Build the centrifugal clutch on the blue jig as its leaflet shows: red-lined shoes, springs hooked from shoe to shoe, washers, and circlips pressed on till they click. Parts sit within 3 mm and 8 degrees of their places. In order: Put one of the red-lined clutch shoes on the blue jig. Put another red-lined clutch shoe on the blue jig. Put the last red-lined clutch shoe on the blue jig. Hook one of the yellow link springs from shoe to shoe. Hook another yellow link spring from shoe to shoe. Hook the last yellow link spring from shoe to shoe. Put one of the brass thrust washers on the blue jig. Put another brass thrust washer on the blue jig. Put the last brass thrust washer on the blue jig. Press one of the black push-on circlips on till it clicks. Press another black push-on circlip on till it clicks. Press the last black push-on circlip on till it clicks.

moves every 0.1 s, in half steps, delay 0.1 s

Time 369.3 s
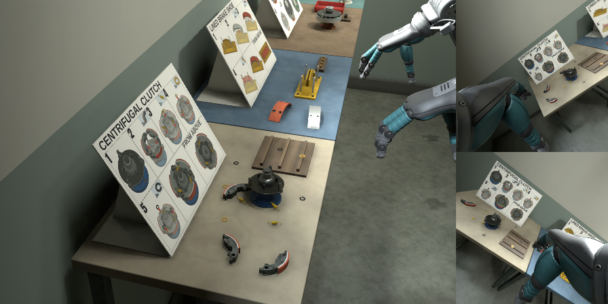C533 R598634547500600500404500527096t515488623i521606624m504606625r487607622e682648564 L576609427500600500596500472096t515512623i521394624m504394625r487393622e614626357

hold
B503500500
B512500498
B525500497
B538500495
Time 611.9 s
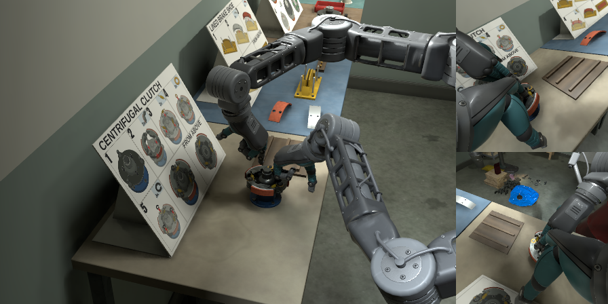C533 R506669518467585542587545478072t515487623i515605624m506544574r490540566e562613561 L538682505507599512585501448055t515502624i515406626m506457574r490460566e570651397

R486504492
hold
Li500499500
hold
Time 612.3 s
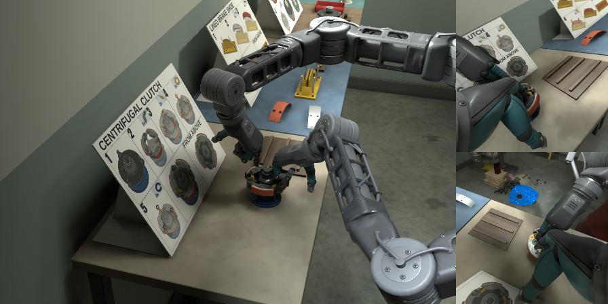C533 R503669516467585542587544478072t515487623i515605624m506544574r490540566e561613558 L537682505507599512585501448055t515502624i516406625m506457574r490460566e570651397

R500500500 Li499498500
hold
Li499499500
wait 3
L498502502i500500501
hold
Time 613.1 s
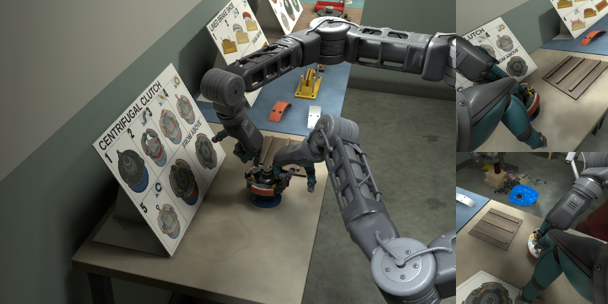C533 R503669516467585542587545478072t515487623i515605624m506544574r490540566e561613558 L538682505507599512585500448056t515502624i515404625m506457574r490460566e570651397

L498502502
L498502500
L496502500
L496502502
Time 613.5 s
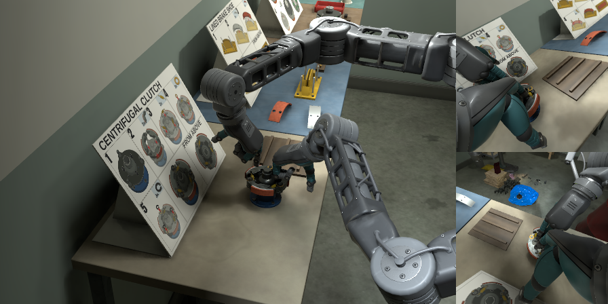C533 R503669516467585542587545478072t515487623i515605624m506544574r490540566e561613558 L537682505507599512585501448055t515502624i515405626m506457574r490460566e570651397

Li501499499
L498502502
Li500498499
hold
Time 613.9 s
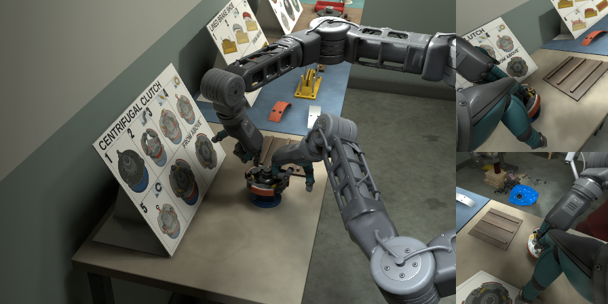C533 R503669516467585542587545478072t515487623i515605624m506544574r490540566e561613558 L537682505507599512585501448055t515502624i515406626m506457574r490460566e570651397

hold
Li500497499
hold
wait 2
L498502500502500502500
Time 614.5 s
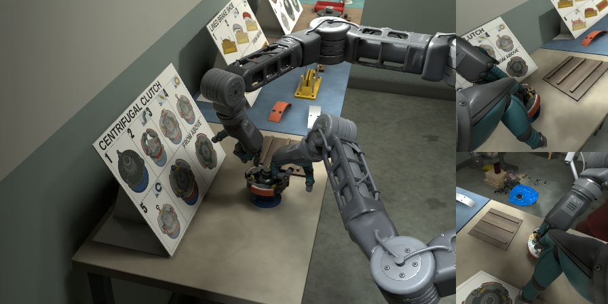C533 R503669516467585542587545478072t515487623i515605624m506544574r490540566e561613558 L537682505507599512585500448056t515502624i515404625m506457574r490460566e570651398

L498504500506500504500i500499500
L500504500506500504500
L500504500506500504500
L500504502506500504500
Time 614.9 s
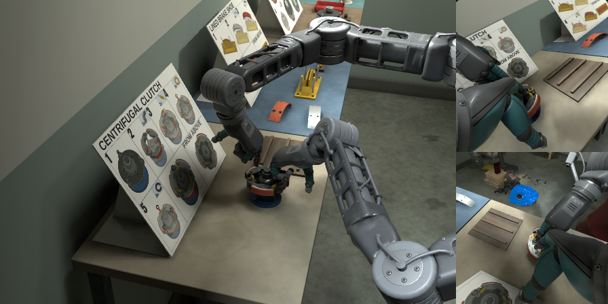C533 R503669516467585542587545478072t515487623i515605624m506544574r490540566e561613558 L536683505504599515585504448056t515502624i515404625m506457574r490460566e571652396

L500504502506500504500
L500502502504500502500i500499501
hold
L502500498
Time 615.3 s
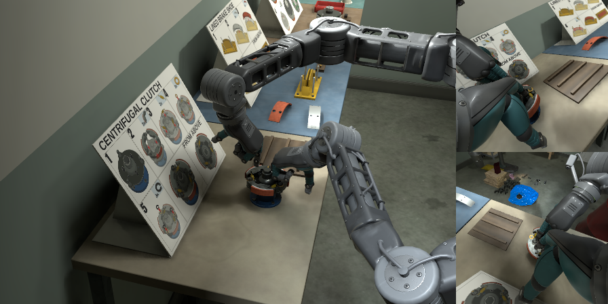C533 R503670516467585542587545478072t515487623i515605624m506544574r490540566e561613558 L536683506502598519585508448056t515502624i515404626m506457574r490460566e572653395

L506500496i501500500
L506498494
L506494496
L504486498i500502500
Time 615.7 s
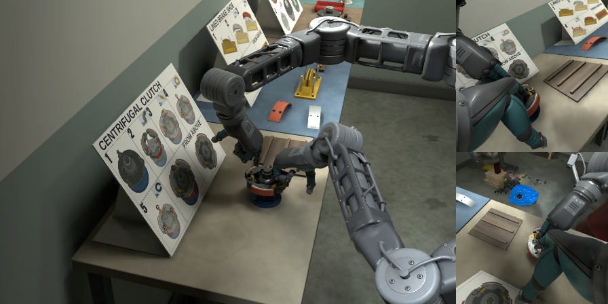C533 R503669516467585542587545478072t515487623i515605624m506544574r490540566e561613558 L537683505502598519585508448056t515502624i515403626m506457574r490460566e572654394

L500482500
L498478502e492486500
L500476502500498500500e492484504
L504476510496492500500
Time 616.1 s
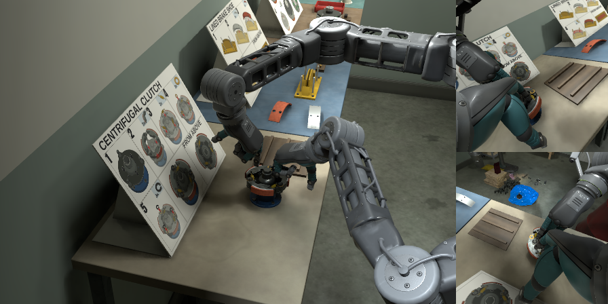C533 R503669516467585542587545478072t515487623i515605624m506544574r490540566e561613558 L537679505502598519585508448056t515502624i515405626m506457574r490460566e571652394

L508478518494484500500
L511482532492478502500
L511488540492474506500e488472566
L511494546492472506500e486458570
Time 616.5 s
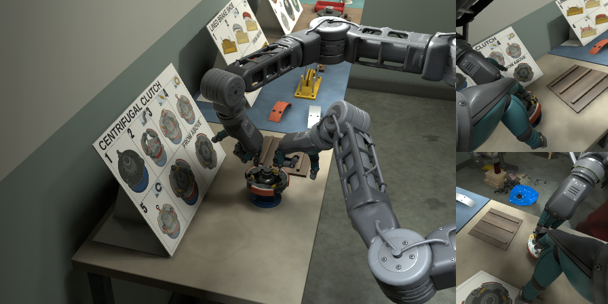C533 R503670516467585542587545478072t515487623i515605624m506544574r490540566e561613558 L539675509499599515591507458056t515502624i515405626m506457574r490460566e570650401

L507500544494470506500e488452568
L507504540498474504500e494458560
L503506532500480502500e497466546
L502504518500488502500e499480528
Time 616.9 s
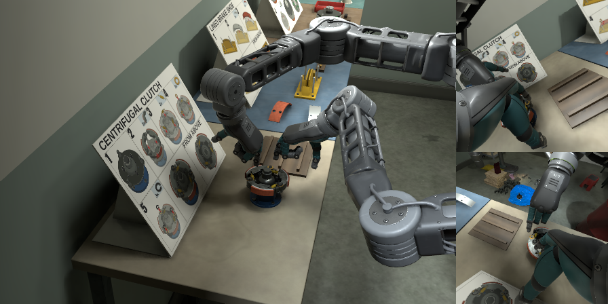C533 R503669516467585542587545478072t515487623i515605624m506544574r490540566e561613558 L540675518493599511597509477056t515502624i515405626m506457574r490460566e568641414

Le500492510
L500500500500500500500
hold
R500500502498502500500t500510502i500495502
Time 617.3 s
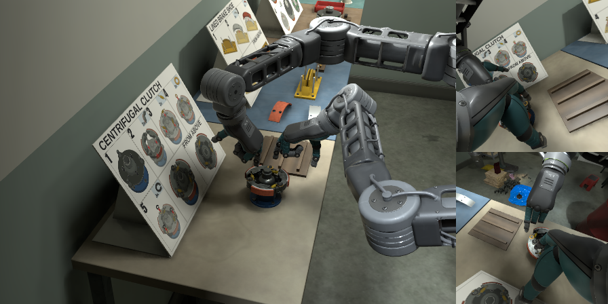C533 R503669516467585542587545478072t515487623i515605624m506544574r490540566e561613558 L540676519493599510598509480056t515502624i515405626m506457574r490460566e567638418

R502502508488512496500i500489502
R506504516480524489500i500489501
R507506520474532487500t500504500i500495500
R508506518474532487500t500503500i500497500
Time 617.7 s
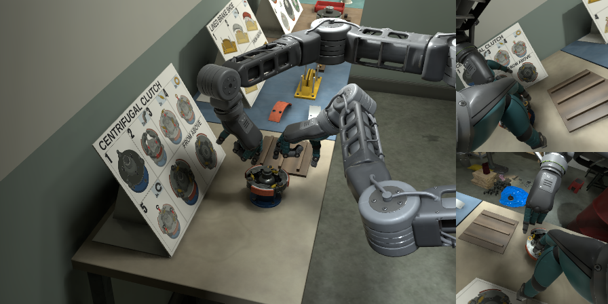C533 R504670518475590537586538465057t515497625i515594626m506544574r490540566e562615560 L540676519493599510598509480056t515502624i515405626m506457574r490460566e567638418

R510508518474532487500t500503500
R512508518474532487500t500501500i500497500
R512508518474532487500t500505501i500493501m500500498r500500498
R512508518472532487500t500501500i500499500m501500500r500500501
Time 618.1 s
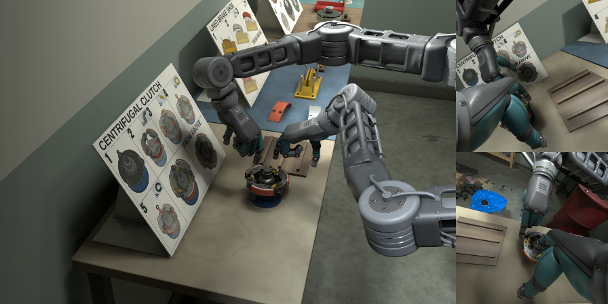C533 R507672521491597523577522440052t516500625i515591626m506544574r490540566e565618566 L540676519493599510598509480056t515502624i515405626m506457574r490460566e567638418

R514510518472532487500t500505500i500496500m500500498r500500499
R516512516474530487500t500498499i500502499m500500501r500500501
R516512514476530487500t500503500i500497500m500500499r500500499e529514533
R516512512476532487500t500498500i500505500m500500502r500500501e533512535
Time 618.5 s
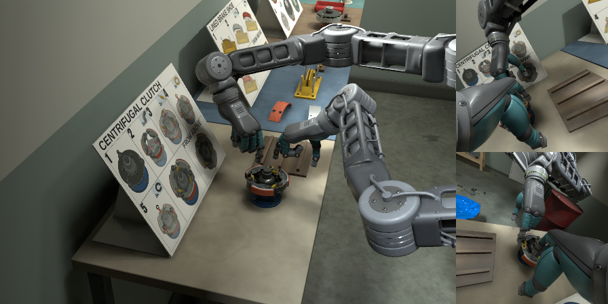C533 R510674524503600505562502422048t516503625i515588626m506544573r490540565e571623573 L540676519493599510598509480056t515502624i515405626m506457574r490460566e567638418

R518514510482534490500i500504500m500500501
R520516507488536490500
R520518505490536490500
R520518505490536490500
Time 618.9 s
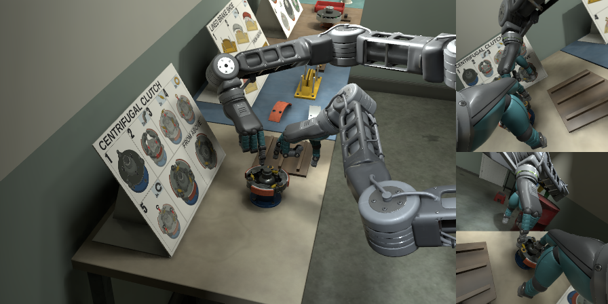C533 R514677525511599492541489409051t516502625i515592626m506544574r490540566e577625580 L540676519493599510598509480056t515502624i515405626m506457574r490460566e567638418

R522518505490536490500
R520516503492534492500
R514510502494522494500
hold
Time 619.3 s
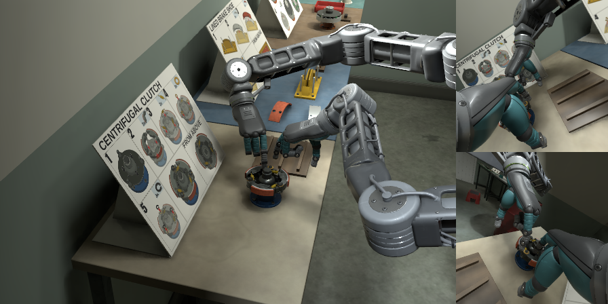C533 R519681526514598483517481403051t516502625i515592626m506544574r490540566e586627587 L540676519493599510598509480056t515502624i515405626m506457574r490460566e567638418

hold
R498500498
hold
hold
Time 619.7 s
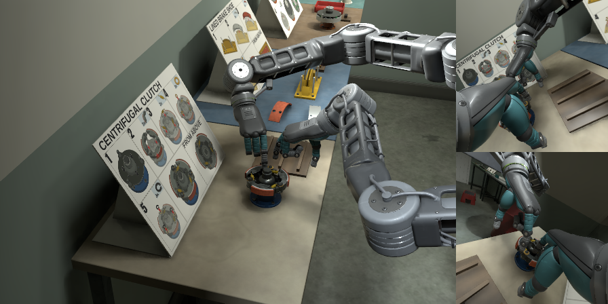C533 R519681526514597482515480403051t516502625i515592626m506544574r490540566e587627587 L540676519493599510598509480056t515502624i515405626m506457574r490460566e567638418

hold
R500504500
R500508500
R500510500
R500510500
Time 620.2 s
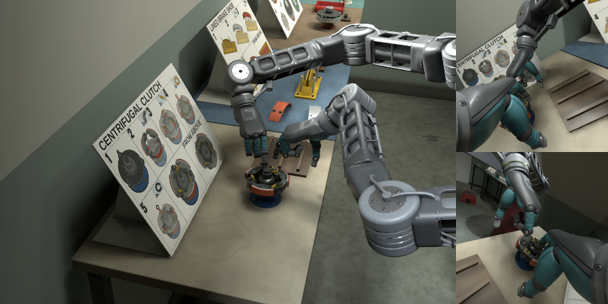C533 R519682526514597482515480403051t516502625i515592626m506544574r490540566e587627587 L540676519493599510598509480056t515502624i515405626m506457574r490460566e567638418

R500510502
R500510502
R500510500
R500508500
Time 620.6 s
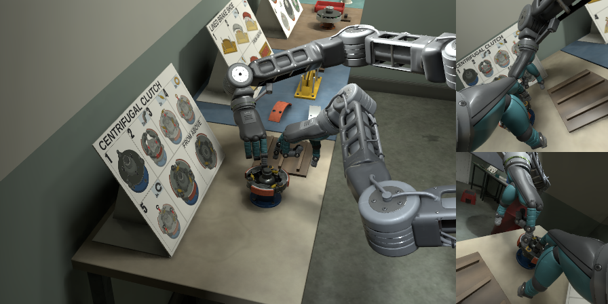C533 R519684526514597482515480403051t516502625i515593626m506544574r490540566e587628587 L540676519493599510598509480056t515502624i515405626m506457574r490460566e567638418

R500508500
R500508500
hold
hold
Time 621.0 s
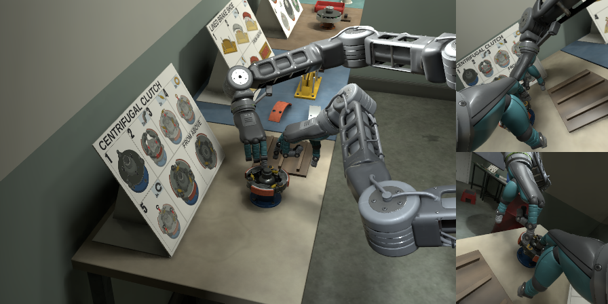C533 R519686526514597482515480403051t516502625i515593626m506544574r490540566e587629587 L540676519493599510598509480056t515502624i515405626m506457574r490460566e567638418

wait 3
Ri500499500
R500502500
hold
R498502500
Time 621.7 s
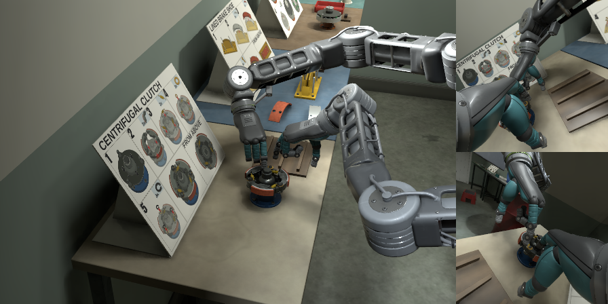C533 R519686526514597482515480403051t516502625i515592625m506544574r490540566e587629587 L540676519493599510598509480056t515502624i515405626m506457574r490460566e567638418

R496500500i499499500
R496500500
hold
R498500500
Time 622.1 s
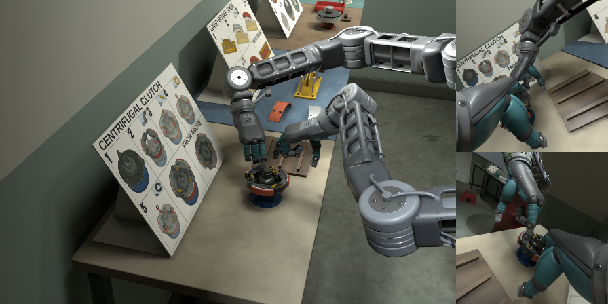C533 R518686526514597482515480403051t516502625i515592625m506544574r490540566e586629586 L540676519493599510598509480056t515502624i515405626m506457574r490460566e567638418

R498496500i500499500
R500494500
R504496500
R508498500e506490506
